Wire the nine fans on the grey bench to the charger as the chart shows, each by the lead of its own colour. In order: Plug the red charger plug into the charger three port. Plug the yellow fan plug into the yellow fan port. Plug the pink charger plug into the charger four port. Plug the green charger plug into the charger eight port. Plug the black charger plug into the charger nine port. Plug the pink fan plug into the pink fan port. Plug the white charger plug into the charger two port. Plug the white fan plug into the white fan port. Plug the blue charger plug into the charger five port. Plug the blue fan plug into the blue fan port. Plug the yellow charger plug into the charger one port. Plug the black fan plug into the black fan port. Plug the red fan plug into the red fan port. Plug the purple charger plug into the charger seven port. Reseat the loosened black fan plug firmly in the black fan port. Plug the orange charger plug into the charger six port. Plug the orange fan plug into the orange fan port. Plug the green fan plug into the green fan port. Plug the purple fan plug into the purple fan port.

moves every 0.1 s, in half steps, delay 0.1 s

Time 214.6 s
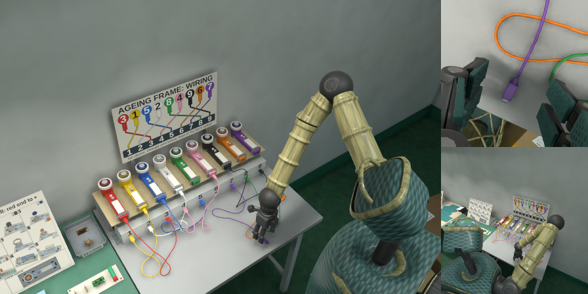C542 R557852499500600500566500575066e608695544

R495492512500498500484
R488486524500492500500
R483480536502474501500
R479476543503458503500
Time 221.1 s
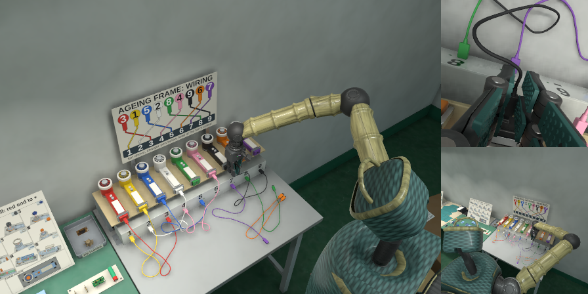C542 R524828567499600499419498441012e636725563

R492500508
R491500511
hold
hold
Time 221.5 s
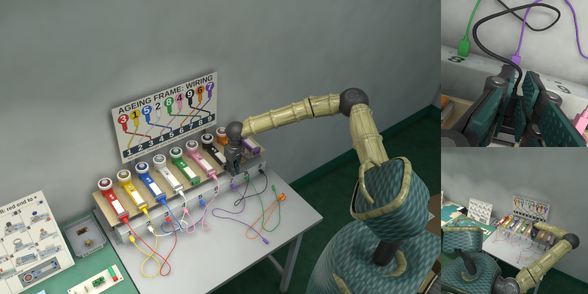C542 R523828568499600498419498441012e635726563

hold
R493500510503500503500
R489502513
R488502516
R486502516505500503500
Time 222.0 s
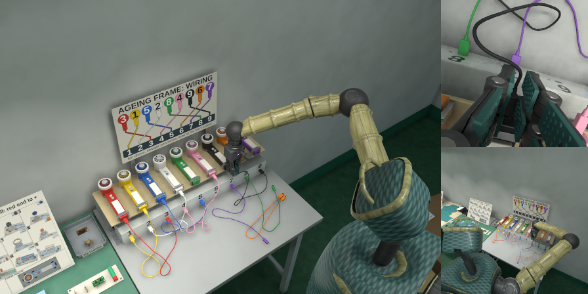C542 R523828568499600498419498441012e635726563

R489502513508500506500
R491504511510500507500
R492502508
R495500505503500503500
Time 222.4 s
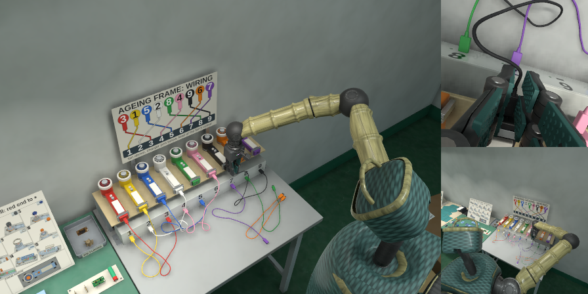C542 R523828569497600501419499441012e635725563

R497500503501500502500
R500500500500500500500
R499500498
hold
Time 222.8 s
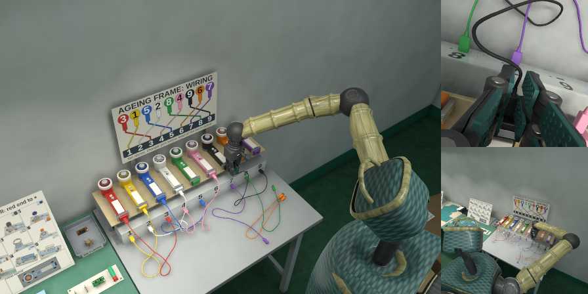C542 R523828569497600501419498441012e635725563

hold
R499500498500500500514
hold
hold
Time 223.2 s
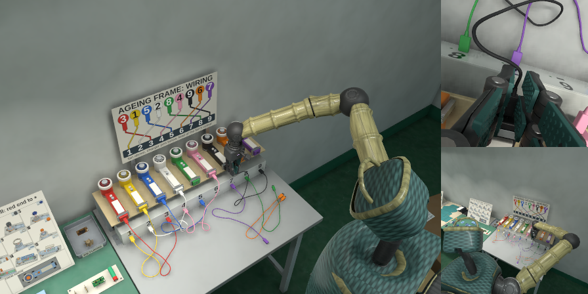C542 R523828569497600501419498441017e635725563

hold
R503492497
R506478492
R516474483
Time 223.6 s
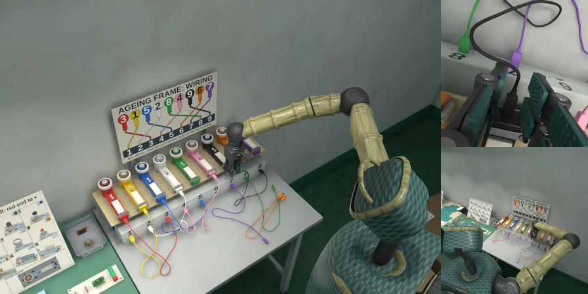C542 R524827568497600501419498441026e637724563

R533480476
R551494475498512501500
R567508473498532501500
R574520473499552498500
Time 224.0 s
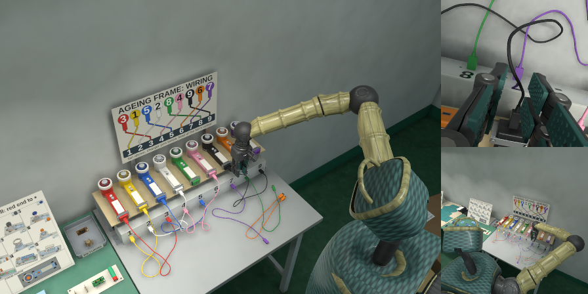C542 R534825563497600501413498451026e647722563

R575526473499566498500
R574526473498570499508
R575526473498572499500
R576528475497574497514
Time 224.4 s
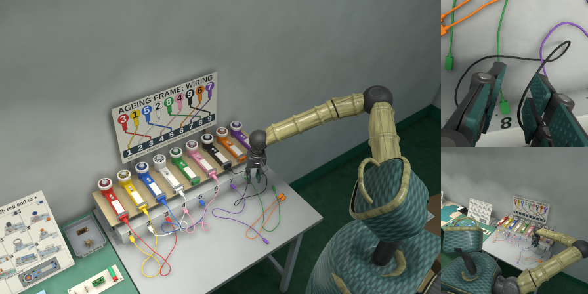C542 R549830558498600502400498494034e657722563

R574532475497574497500
R570538474498572499510
R564544476498570501500
R551550482498558499510
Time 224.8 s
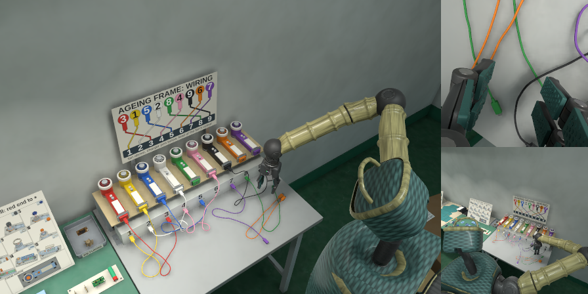C542 R565838553499600501412499548054e670724562

R539556485498536499500
R524552489500518500500e510528506
R513540494
R506524498
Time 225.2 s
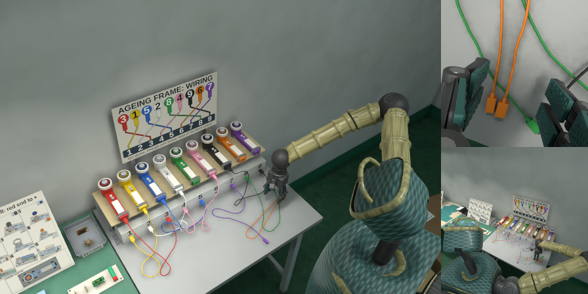C542 R573850550499600500427500568064e675729562

hold
R499500498
hold
hold
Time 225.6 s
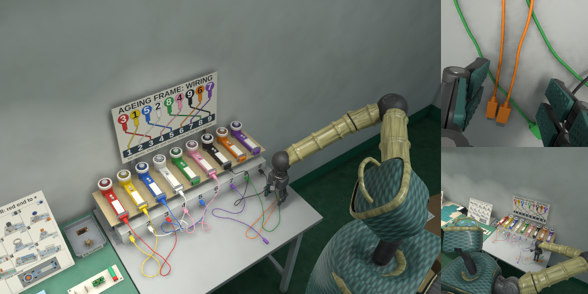C542 R573852550499600500427500568064e675731563

R494506502499494498466
R488516503499490498500
R488522503500490500500
R493522504500492500500
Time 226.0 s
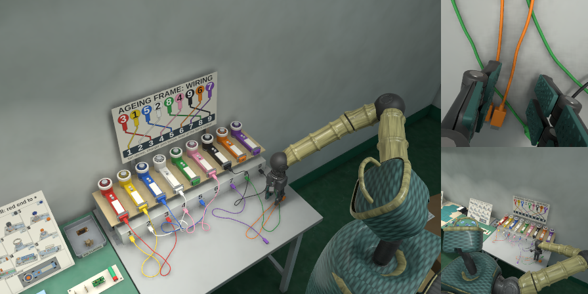C542 R572854550500600500424501565031e672731563

R498520501
R499516498
R506506492
R515500487
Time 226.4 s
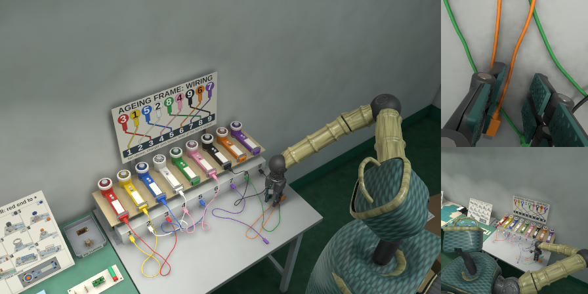C542 R572858550500600499422501563030e670732564

R519498484
R516498489
R511498503
R510498520500504500500
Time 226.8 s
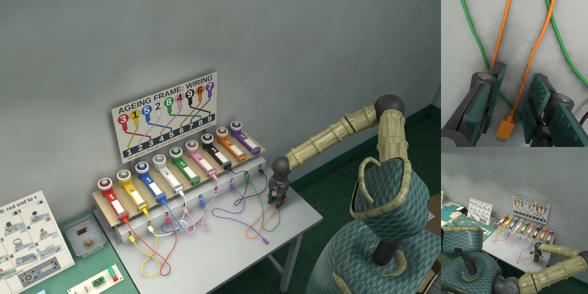C542 R575858549500600500422500563030e673733564

R512498528500506500500
R512498528500506500500
R512498528
R511498524502504499500
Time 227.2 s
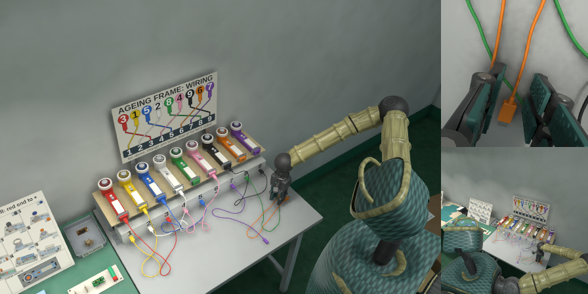C542 R578858554500600499424500566030e677733563

R508498512
hold
hold
hold
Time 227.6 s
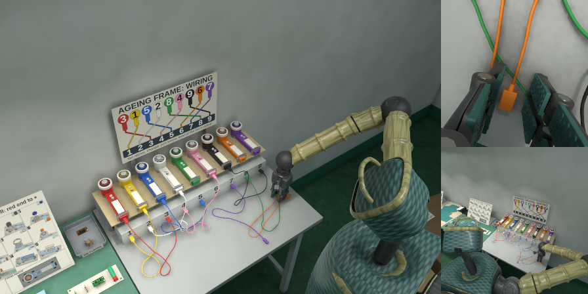C542 R579858557500600500425500567030e679734563

hold
R501504498500500500494
R501506496500500500470
R501504496
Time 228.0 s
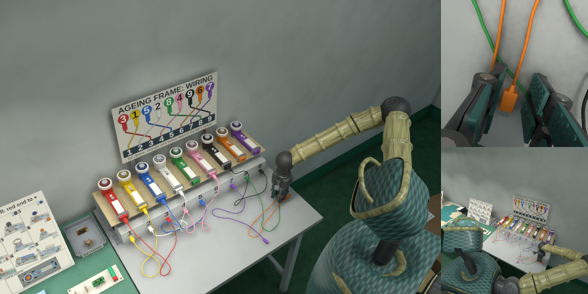C542 R579858557500600500425500567020e679734563

hold
hold
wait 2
R499484498
R497468497498498501500
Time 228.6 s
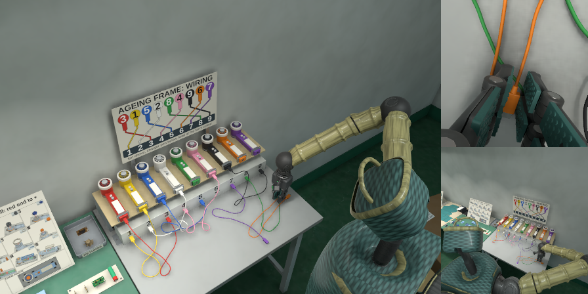C542 R579859556500600500425500567015e679734563

R485452490500490500500
R469448478499480498500e481480499
R446458463501460498500
R428476451501440498500
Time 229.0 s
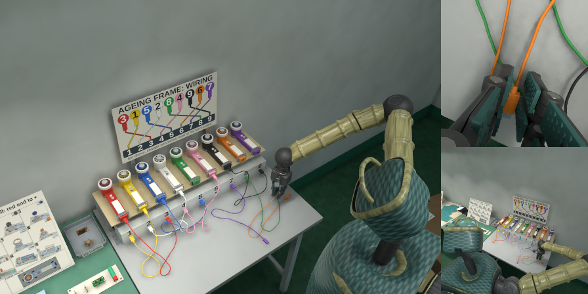C542 R576849554500600500420500560015e679730562

R418488446502430499500
R414494443500428500500
R410492446500426500500
R408490453501426502500
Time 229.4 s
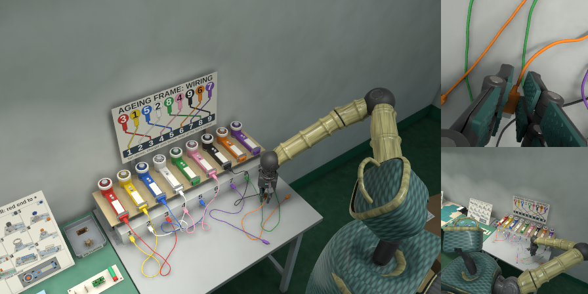C542 R559846543501600502401501514015e657724563

R404480467501426502500
R403470481502430501500
R409462502502442501500e438496492
R418462519501458502500
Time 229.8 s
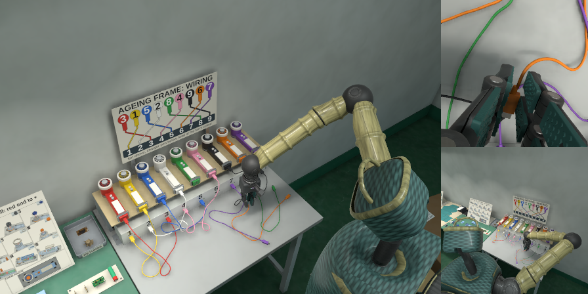C542 R535841535500600503411501454015e633721562

R433476527501478502500
R447500525
R467534515
R482558509
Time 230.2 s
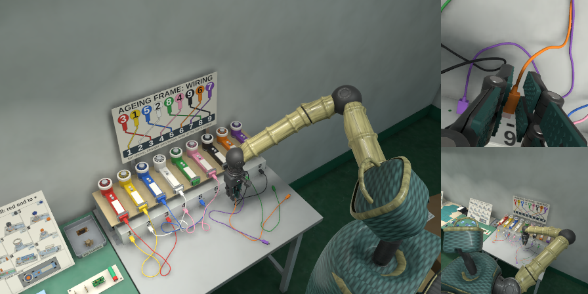C542 R521838540499600503419501441015e624723561

R483562515
R477552523
R475532523
R478514519
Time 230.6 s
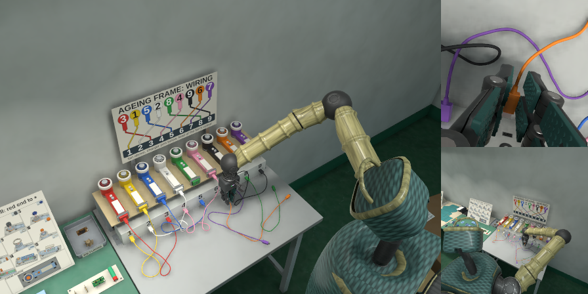C542 R517850544499600503419501442015e617730561

R488502510
hold
hold
hold
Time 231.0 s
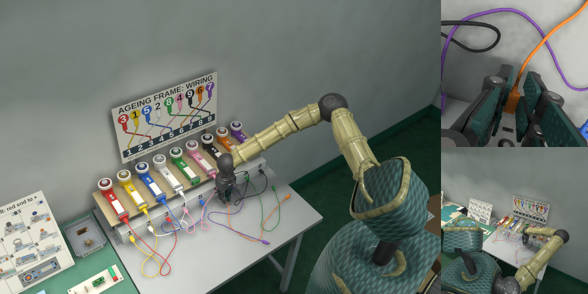C542 R515851546499600503419501442015e616730561

R492500502
R487500504
R485500504500498500500
R485500506
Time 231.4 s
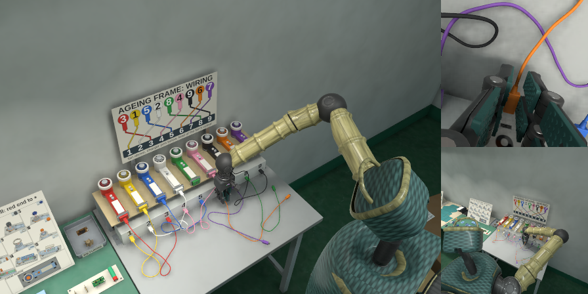C542 R512851547499600503419501441015e614731561

R491500505
R495500505
R496498507
R494498508
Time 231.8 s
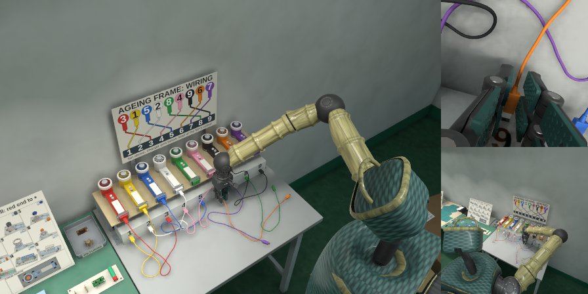C542 R511851548498600503419501441015e613731561

R494500508
R494500508
R494500508
hold
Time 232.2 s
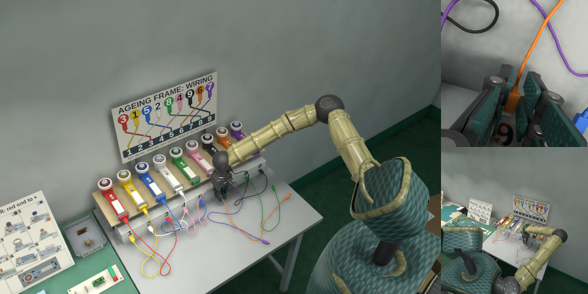C542 R510851549499600503419501441015e613732561

hold
R493500510
R489500513
R490500515
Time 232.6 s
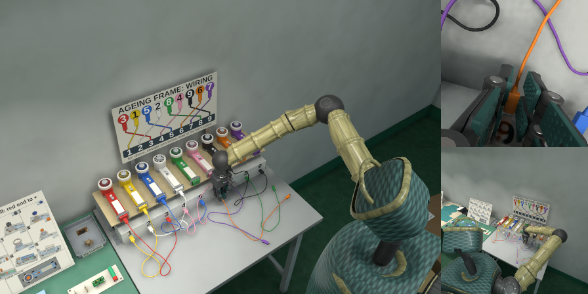C542 R509851550499600503419501441015e612733561

R489502513503500503500
R491502511508500506500
R491504511510500507500
R494502508
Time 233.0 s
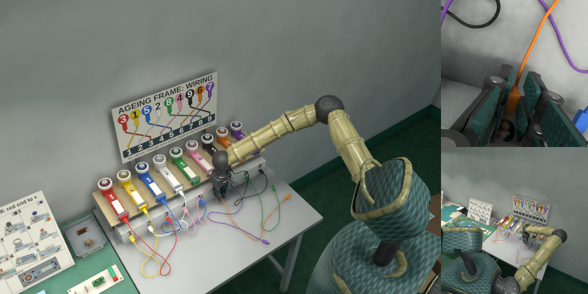C542 R509851550498600505419501441015e612732560

R495500505501500502500
R497500503
R500500500500500500500
R499500498
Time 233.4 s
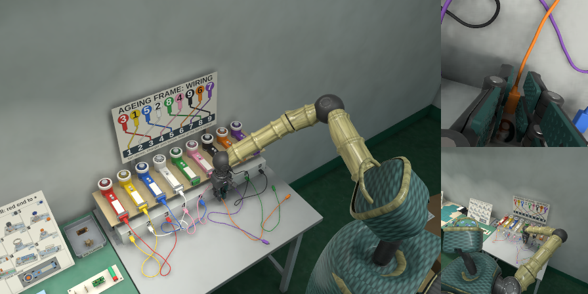C542 R509851550497600505419501441015e613732560

hold
hold
R499500498498500501514
hold
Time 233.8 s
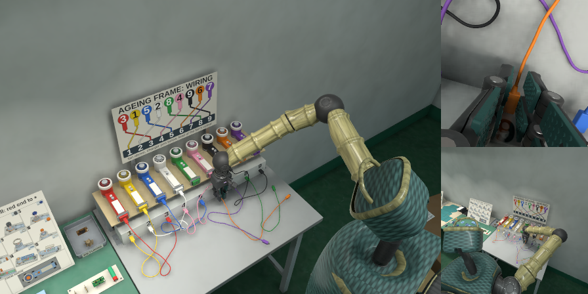C542 R509851550497600505419501441018e613732560

R500500500500500500500
hold
R501492498
R502478493
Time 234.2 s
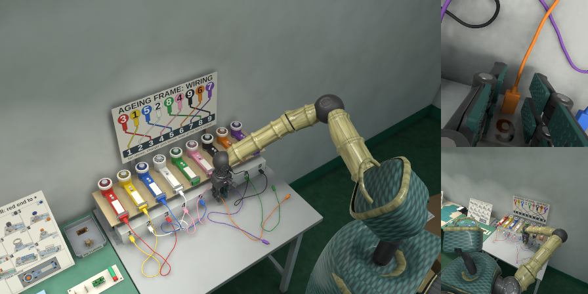C542 R509851550497600505419501441029e613731560

R512470484
R525472472
R533474468
R529470471
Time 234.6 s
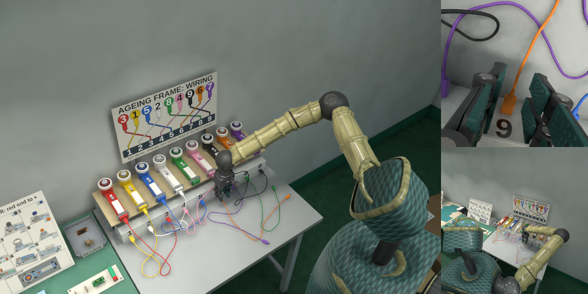C542 R514845545497600505419501441029e618727561

R528464482
R531462493
R547466506
R572480513499504498500
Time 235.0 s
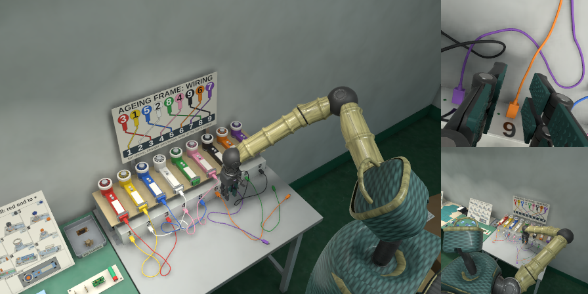C542 R522837543497600505419501441029e627721561

R590492518498520499505
R599498518498544499500
R601500520498562499508
R599500518498570499500
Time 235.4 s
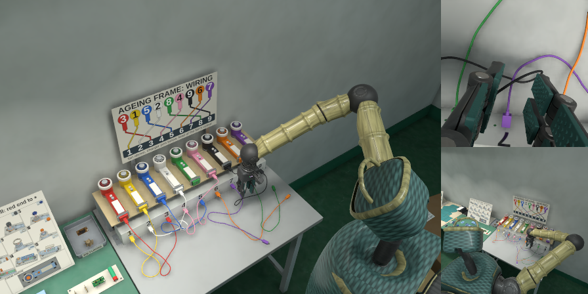C542 R541836547498600504408500461037e642720562

R599500518496572499507
R599500518496574499500
R599500518498574499506
R599502518498572499500
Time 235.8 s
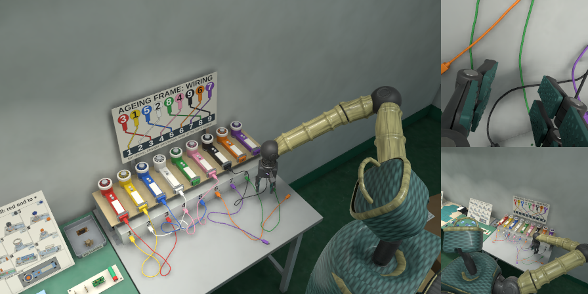C542 R565836552500600502403500523055e671722561

R594512515498570501507e608536484
R587528515498566501500e600548485
R570544514498552501503
R546556508499530498500
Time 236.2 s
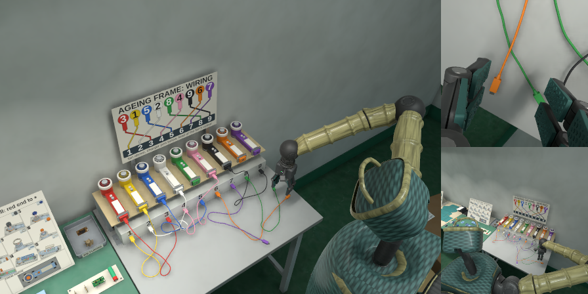C542 R584842555499600500424499565066e693732558

R523554502499512498500
R510542499
R504524499
R502508499502500499500
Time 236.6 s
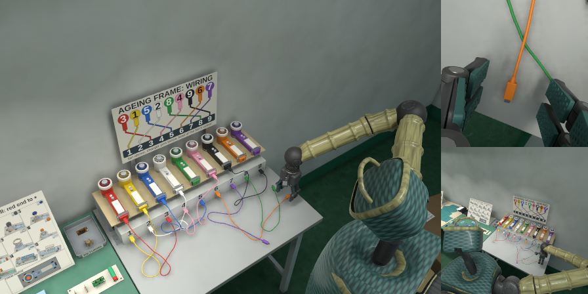C542 R588851556500600500428500569065e693735558

hold
R499498498500500500500
hold
R499508498500498500460
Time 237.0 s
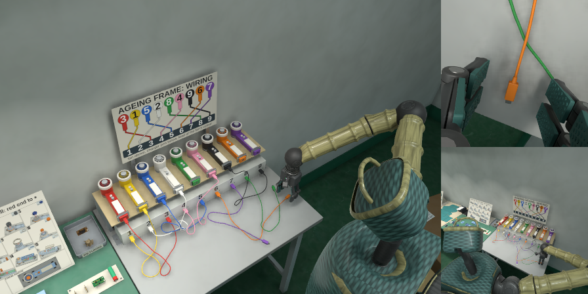C542 R588852556500600500428500570065e693735559

R498526499500494500500
R497534497500494500500
R499528498
R501518498
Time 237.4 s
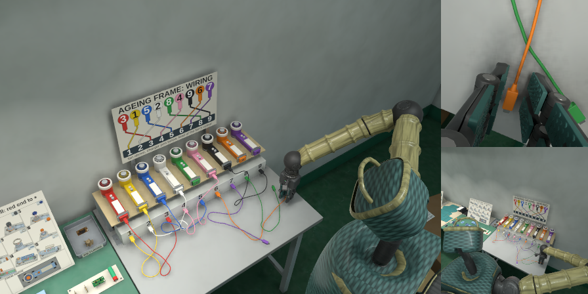C542 R588857555500600500426500567025e690736560

R500506500500500500500
R500500500
hold
R499500498500500500475
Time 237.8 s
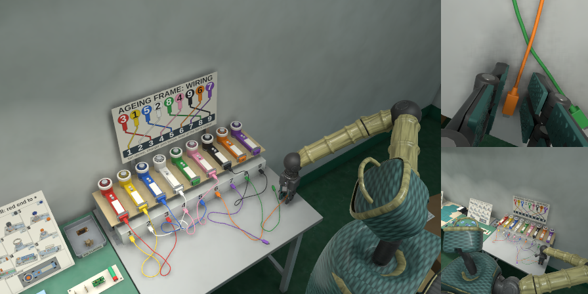C542 R588859556500600500426500567025e689736560

hold
hold
hold
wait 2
R500482500
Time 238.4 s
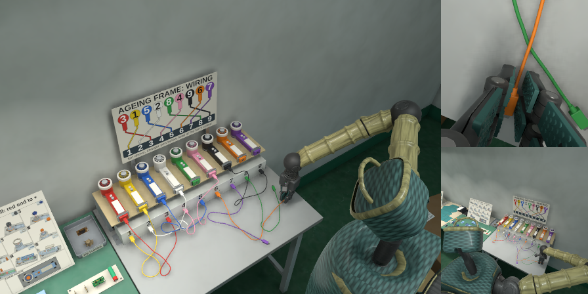C542 R588859555500600500426500567012e689736560

R500462500500498500500
R496440499500484500500
R488426501500468500500
R472422510500448500500e498476494
